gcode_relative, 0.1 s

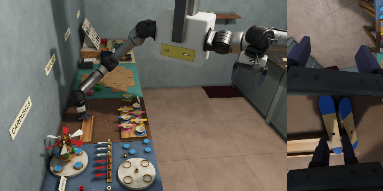R 352 -530 27, -10 15 -98, -77 -63 -2, 29. L 369 402 583, 0 0 -100, 0 -100 0, 94. Base. Camera 1298 408 1000, -76 -39 -53, -47 88 3

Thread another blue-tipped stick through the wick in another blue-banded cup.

T1 G91 G1 X0.1 Y0.1 Z-0.4 A0.0 B0.1 C0.5 S15.8
